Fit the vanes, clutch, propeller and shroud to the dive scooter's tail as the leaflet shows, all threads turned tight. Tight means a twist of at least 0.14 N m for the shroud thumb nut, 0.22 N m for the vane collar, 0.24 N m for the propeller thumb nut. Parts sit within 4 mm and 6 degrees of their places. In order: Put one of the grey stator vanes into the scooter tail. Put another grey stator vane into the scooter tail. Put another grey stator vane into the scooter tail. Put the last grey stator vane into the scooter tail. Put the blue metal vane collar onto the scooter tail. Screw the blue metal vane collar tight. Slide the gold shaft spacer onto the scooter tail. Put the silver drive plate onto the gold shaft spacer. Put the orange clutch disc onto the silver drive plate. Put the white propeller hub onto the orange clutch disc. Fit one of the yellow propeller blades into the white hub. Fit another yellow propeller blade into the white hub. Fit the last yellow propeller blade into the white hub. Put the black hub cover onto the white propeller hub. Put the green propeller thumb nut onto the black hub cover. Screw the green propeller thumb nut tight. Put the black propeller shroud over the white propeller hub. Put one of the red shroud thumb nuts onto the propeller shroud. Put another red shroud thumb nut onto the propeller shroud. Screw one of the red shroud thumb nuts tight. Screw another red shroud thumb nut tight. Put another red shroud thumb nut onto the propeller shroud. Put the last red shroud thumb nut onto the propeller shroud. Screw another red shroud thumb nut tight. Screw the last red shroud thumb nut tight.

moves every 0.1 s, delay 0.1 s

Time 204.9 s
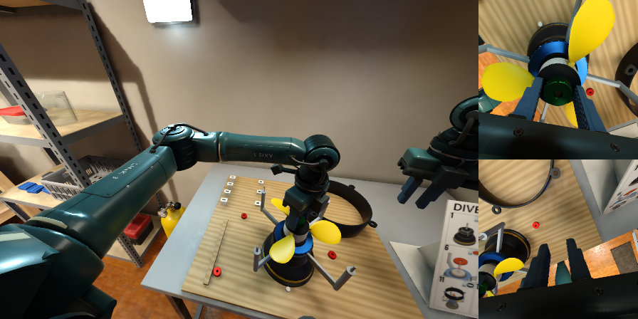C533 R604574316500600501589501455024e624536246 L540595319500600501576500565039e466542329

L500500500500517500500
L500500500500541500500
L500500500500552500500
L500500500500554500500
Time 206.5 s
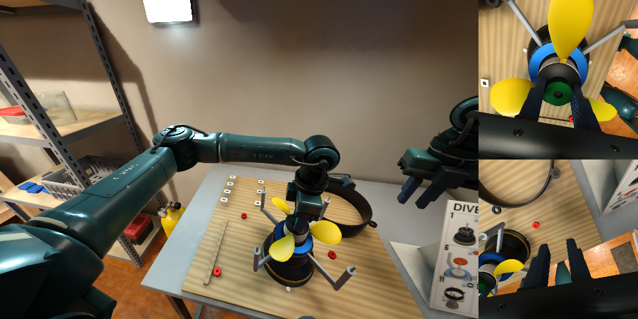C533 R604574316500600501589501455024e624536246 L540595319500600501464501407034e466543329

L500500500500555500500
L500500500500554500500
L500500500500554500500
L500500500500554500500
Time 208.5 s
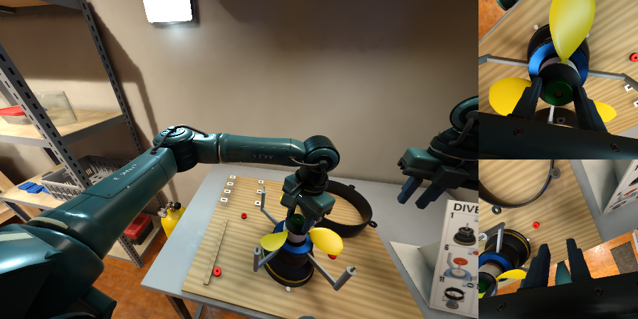C533 R604574316500600501589501455024e624536246 L540596319500600501446499584044e466543329

L500500500500453500500
L500500500500455500481
L500500500500469500500
L500500500500486500500
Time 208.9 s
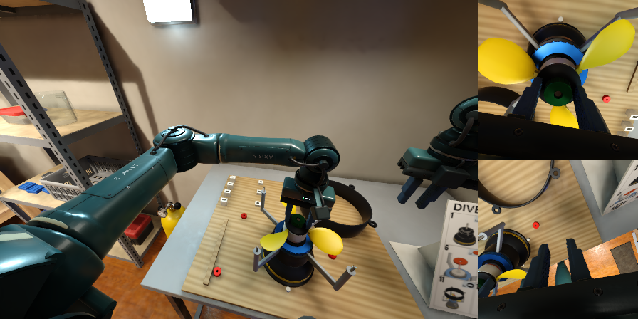C533 R604574316500600501589501455024e624536246 L540596319500600501404499529042e466543329

L500500499500505500500
L500500499500516500500
L500500499500513500500
hold
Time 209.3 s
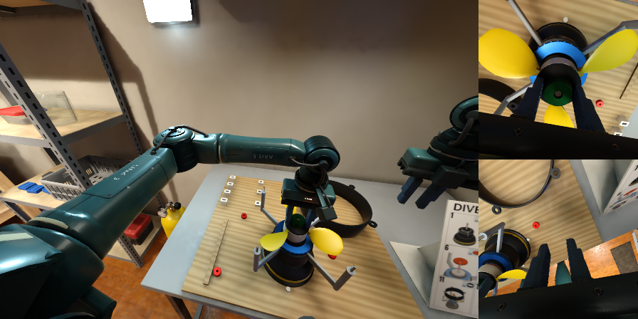C533 R604574317500600501589501455024e624536246 L540596319500600501404499528040e466543329

hold
L501500501500501500500
hold
hold
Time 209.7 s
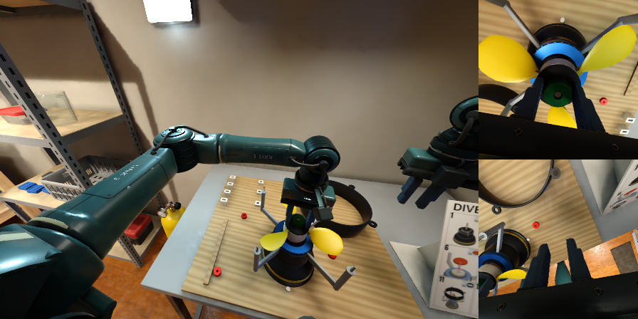C533 R604574317500600501589501455024e624536246 L540596319499600500405499532040e466543329

L501499502500498500510
L501498502500496500503
L500497500500490500500
L500497499501486499500
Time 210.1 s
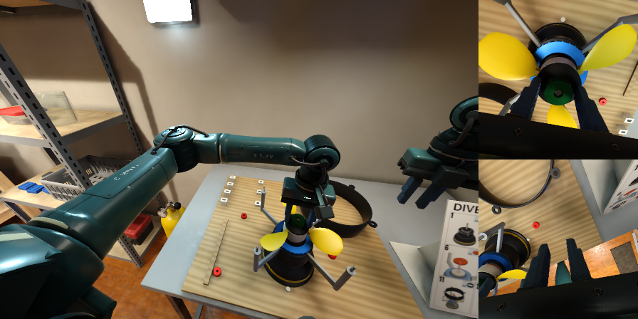C533 R604574316500600501589501455024e624536246 L540595319499600500405499530043e466543329

L500498500501490499500
L500500500500496500481
hold
L500500500
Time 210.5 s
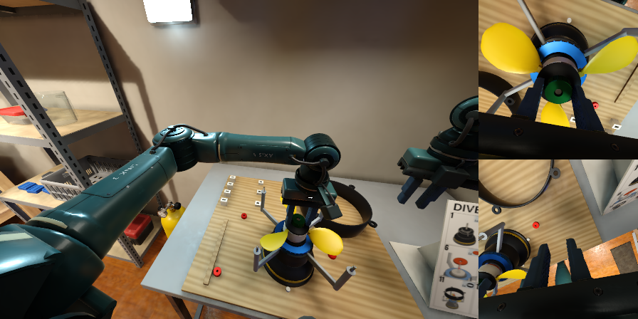C533 R604574316500600501589501455024e624536246 L540595319500600501401500516035e466543329

hold
L500500500500501500500
L500500500500509500500
L500500500500517500500
L500500500500514500500
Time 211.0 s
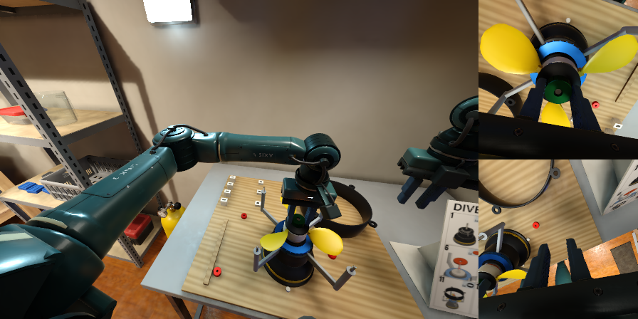C533 R604574316500600501589501455024e624536246 L540595319500600501402500521033e466543329

hold
hold
L500500500500508500490
L500500500500516500500
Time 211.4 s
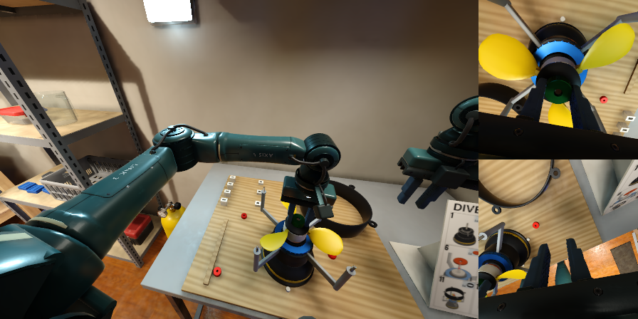C533 R604574316500600501589501455024e624536246 L540595319500600501405500533032e466543329

L500500500500518500500
L500500500500517500500
L500500500500511500500
hold
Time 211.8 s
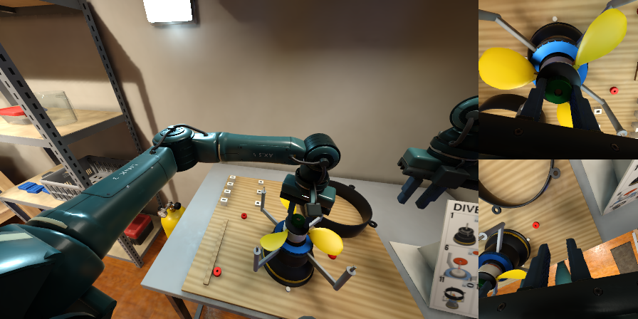C533 R604574316500600501589501455024e624536246 L540595319500600501416500554032e466543329

hold
L500500500500505500500
L500500500500508500500
L500500500500506500500
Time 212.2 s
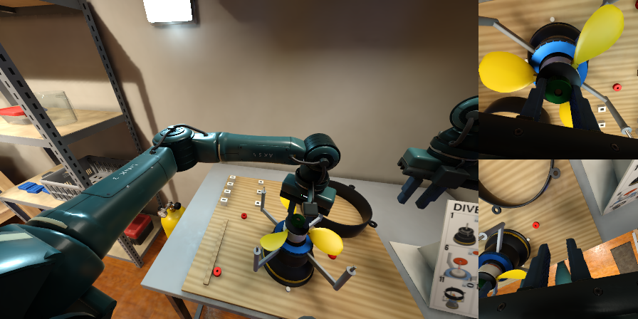C533 R604574316500600501589501455024e624536246 L540595319500600501419500559032e466543329

hold
hold
R502515509500512500500 L500500500500502500512
R504532519500524500500 L500498500
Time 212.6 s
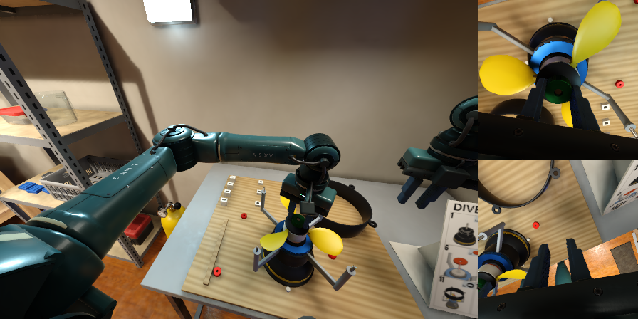C533 R604574316500600501589501455024e624536246 L540595319500600501422500562032e466543329

R504544526500531500500 L498485502
R505549529500535500500 L493471504500499500500
R505550529500536500500 L477472512500495500500
R504551527500534500500 L462481520500492500500e461489505
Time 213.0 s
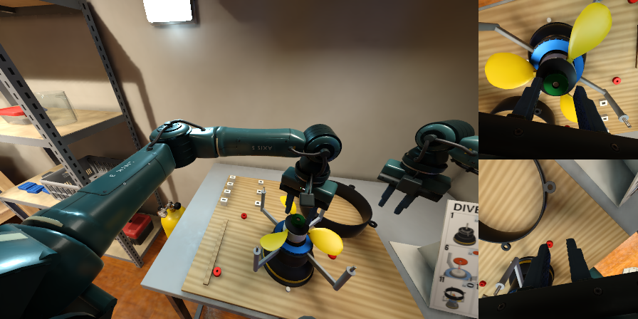C533 R606591327499600500561501421024e621543253 L539588320500600501422499563044e464540329

R503549521500526499500 L453488526500491501500e454491503
R502545514501517499500 L452492526499491501500
R502535507501509500500 L452494525499491500500
R501524503 L452493525500490500500
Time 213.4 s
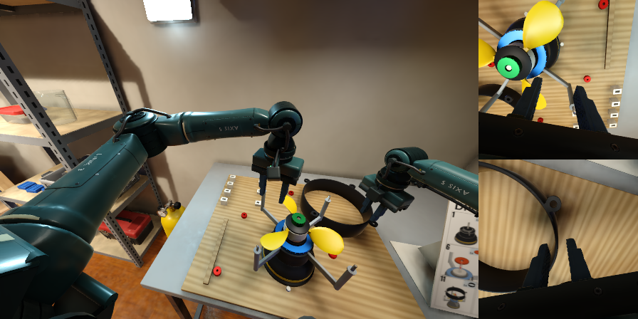C533 R607611336500600500525500403024e614551262 L520581330500600500414500552044e446535330

R499513500 L451494526500490501500
L452494526500491501500
R501500500 L452493526500491501500
L452493526500490500500
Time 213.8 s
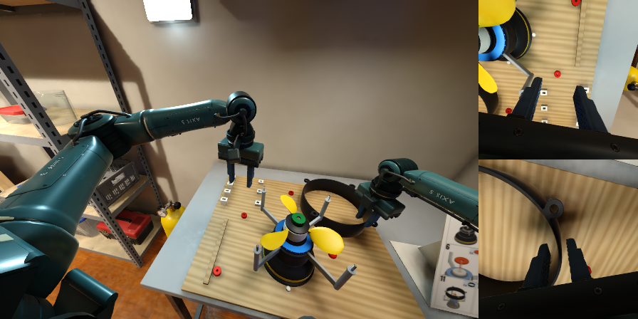C533 R607618337500600500522500403024e613554262 L499578341500600500408500539044e426536327

L452494526500490500500e467499486
L453494525500491501500e471498486
L460495521500492501500e478498488
L471497516500494500500
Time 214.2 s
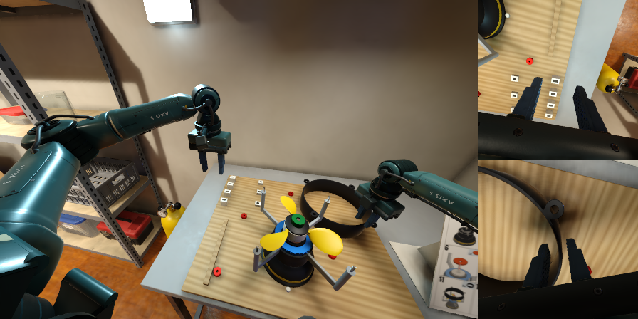C533 R608619337500600501522501403024e613555262 L478576353500600500403500525044e411537321

L484498509
L495499503501499501500
L500499500
hold
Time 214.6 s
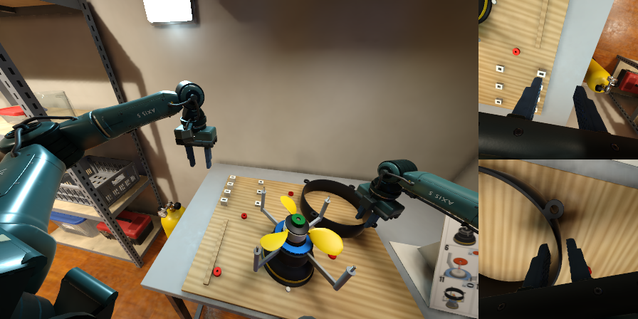C533 R608619337500600500522501403024e613555262 L469575358500600500402500519044e407537319

R500501500500501500495
R500505500
R500510500
R500515500
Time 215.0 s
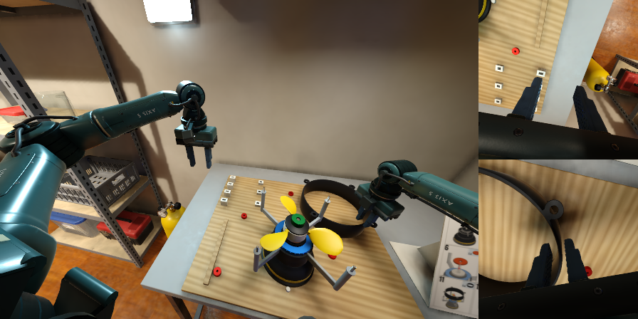C533 R608620337500600501522501402019e613555262 L469575357499600501402499519044e407537319

R500517500
R500517500
R500516500
R500514500
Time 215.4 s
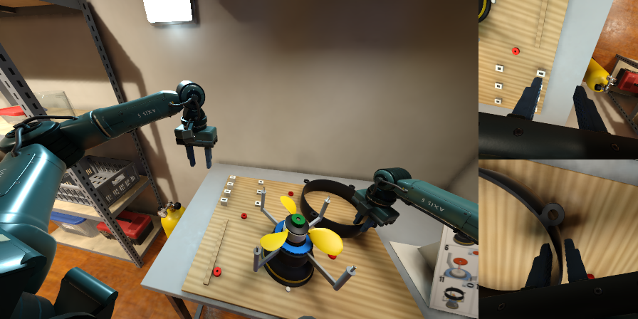C533 R608627337500600500522500402019e612559263 L469575357499600501402499519044e407537319

R500510500
R500506500
hold
hold
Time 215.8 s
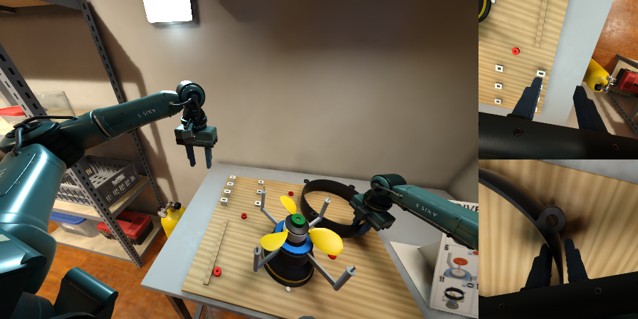C533 R608632337500600500522500402019e611561263 L469575357499600501402499519044e407537319

R500499500500500500481
hold
hold
hold
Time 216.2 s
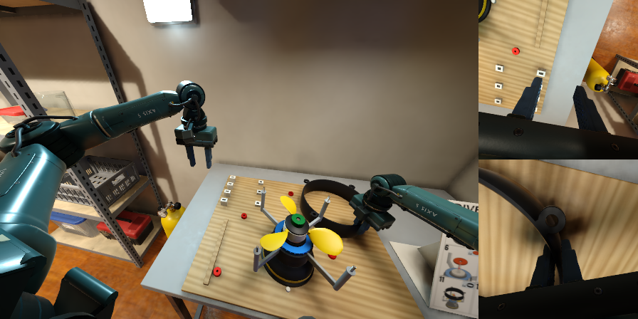C533 R608632337500600500522500402007e611561263 L470575357499600501402499519044e407537319

R500500500
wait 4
R501500500
hold
hold
R501485500
R501468500
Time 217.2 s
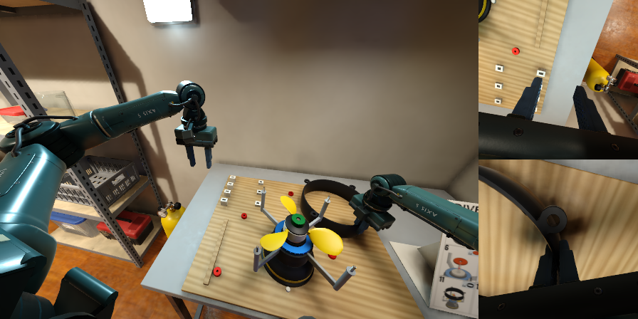C533 R608632337500600500522500403006e611561263 L470575357499600501402499519044e407537319

R499454502
R499448501
R500447501
R500448500
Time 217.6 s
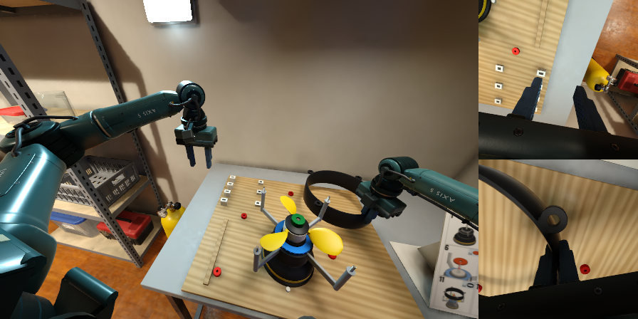C533 R608614336500600499522499402006e613553262 L469575357499600501402499519044e407537319

R500448500
R499448501
R498448501
R497449499
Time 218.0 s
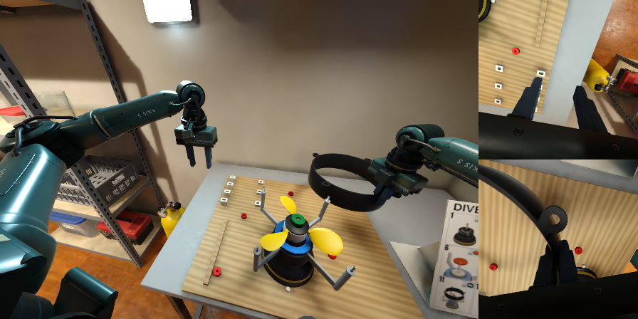C533 R608592336500600499522499402006e614543262 L469575357499600501402499519044e407537319

R490452496
R480456492
R468469487
R459483484e504491493
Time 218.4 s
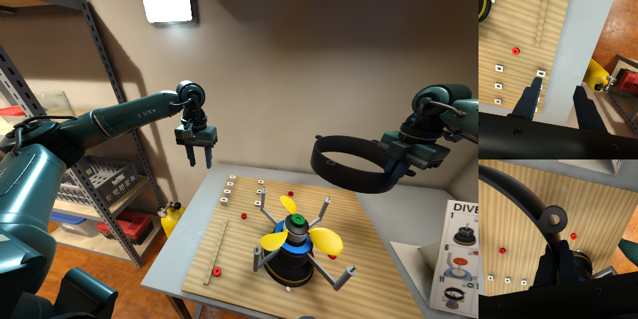C533 R603571334500600499522499402006e613534262 L469575357499600501402499519044e407537319

R455496481501499500500e504491493
R455504479e504492493
R456507476
R457508473
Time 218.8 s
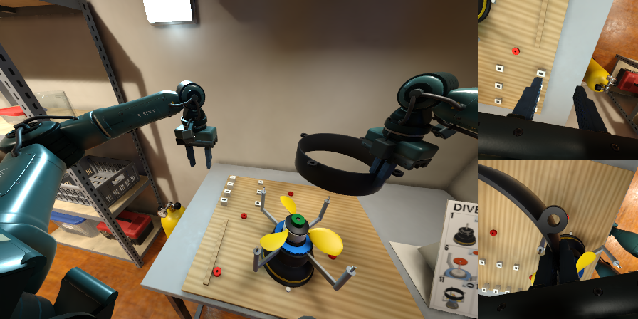C533 R584568326501600500522499403006e614530260 L470575357499600500402499519044e407537319

R460509469
R463508467
R466508464
R467508461
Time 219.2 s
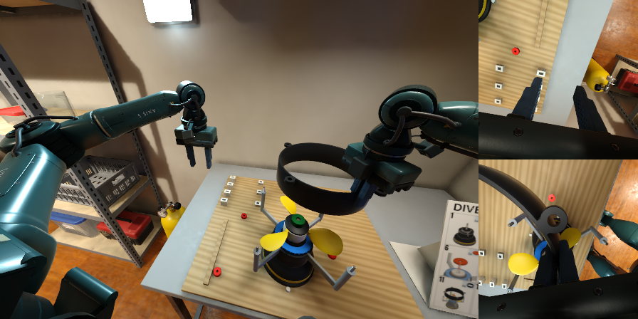C533 R566571313501600500522499402006e616530259 L469575357499600500402499519044e407537319

R469508460
R471507460
R476506465
R482505474
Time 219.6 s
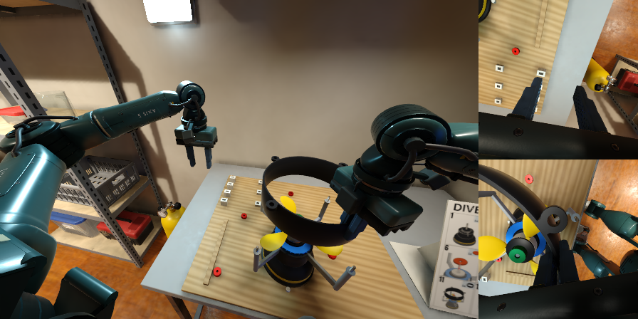C533 R553575295501600500522499402006e616531258 L469575357499600500402499519044e407537319

R490503487
R496500496
R499499500
R500499501502500501500
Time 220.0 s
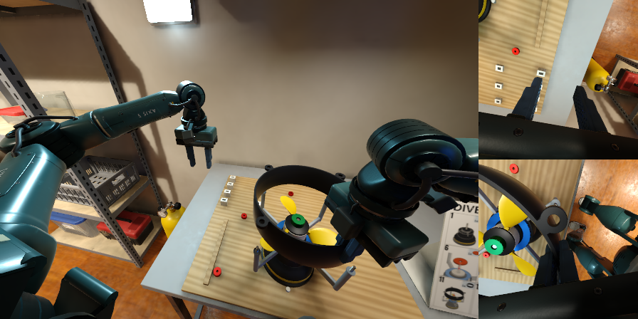C533 R548577288501600499522499403006e616531259 L469575357499600501402499519044e407537319

hold
R500500500
R499503500502499501500
R499507501503499502500
